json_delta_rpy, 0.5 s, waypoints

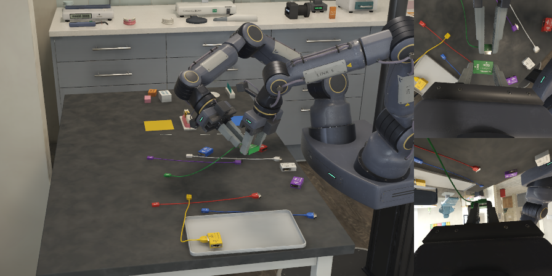R 513 92 963, -43 72 -54, -85 -52 -1, 17. L 498 141 965, 14 -30 -94, -91 -43 0, 45. Camera 1091 1427 1616, -31 -86 -41, -94 34 1

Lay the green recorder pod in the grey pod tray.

{"right": {"position": {"x": -1.8, "y": 4.7, "z": 0.5}, "rotation": {"roll": 0.1, "pitch": 0.0, "yaw": -0.2}, "grip": 0.00}, "left": {"position": {"x": 0.4, "y": -1.1, "z": 0.4}, "rotation": {"roll": 0.0, "pitch": 0.0, "yaw": -0.1}, "grip": 0.31}}
